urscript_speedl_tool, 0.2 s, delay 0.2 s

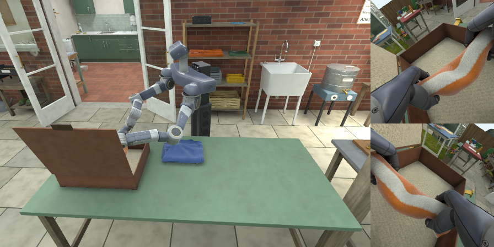R -427 824 1088, 9 98 -16, -99 7 -9, 22, tips 15 28 125, 21 66 126, 4 64 125, -13 60 122, -28 61 109. L -437 824 914, 10 98 15, 97 -7 -22, 21, tips 16 -28 125, 21 -64 125, 4 -64 125, -13 -59 122, -28 -61 110. Base. Camera 1744, -1 52 85, 100 2 0

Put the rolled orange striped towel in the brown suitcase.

speedl(in_tool([-0.011, -0.010, 0.078, 0.04, 0.00, 0.00]), a=5) # right
rq_move(202) # right
set_thumb([0.000, 0.000, 0.000]) # right
set_index([0.000, 0.000, 0.000]) # right
set_middle([0.000, 0.000, 0.000]) # right
set_ring([0.000, 0.000, 0.000]) # right
set_little([0.000, 0.000, 0.000]) # right
speedl(in_tool([-0.012, 0.005, 0.076, -0.05, 0.00, 0.04]), a=5) # left
rq_move(205) # left
set_thumb([0.000, 0.000, 0.000]) # left
set_index([0.000, 0.000, 0.000]) # left
set_middle([0.000, 0.000, 0.000]) # left
set_ring([0.000, 0.000, 0.000]) # left
set_little([0.000, 0.000, 0.000]) # left
set_base([0.000, 0.000, 0.00])
